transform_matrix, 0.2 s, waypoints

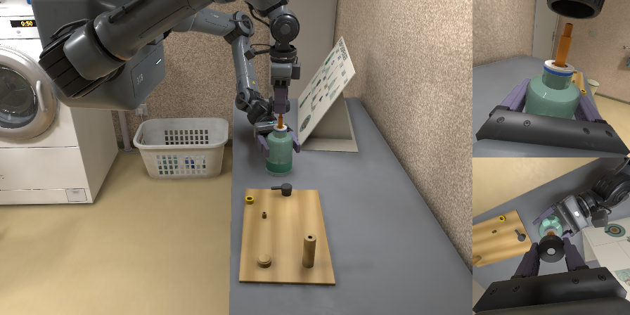R 415 77 1005, 0 0 -100, 2 100 0, 46. L 423 57 880, 40 -91 -7, -91 -40 0, 79. Base. Camera 486 -965 1454, -16 85 -51, 98 17 -2
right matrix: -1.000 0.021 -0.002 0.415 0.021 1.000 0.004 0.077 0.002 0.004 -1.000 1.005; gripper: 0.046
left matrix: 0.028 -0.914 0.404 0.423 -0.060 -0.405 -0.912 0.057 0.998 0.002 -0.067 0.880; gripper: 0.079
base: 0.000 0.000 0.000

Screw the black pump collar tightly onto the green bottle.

right matrix: -1.000 0.022 -0.002 0.415 0.022 1.000 0.003 0.077 0.002 0.003 -1.000 0.997; gripper: 0.037
left matrix: 0.029 -0.914 0.404 0.423 -0.061 -0.405 -0.912 0.057 0.998 0.001 -0.067 0.881; gripper: 0.069
